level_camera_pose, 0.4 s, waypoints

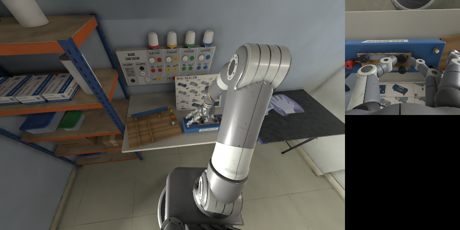R 227 730 514, 0 100 0, -100 0 -4, 27, tips 0 -27 176, 30 115 165, 0 23 178, -30 116 164. Base. Camera 1682, 0 79 61, 100 0 0
R557682378500600500400500496027t500500500i500500500m500500500r500500500 B500500500

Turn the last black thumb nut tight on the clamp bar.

R557683379500600501440500420019t500504500i500510492m500497500r500509492
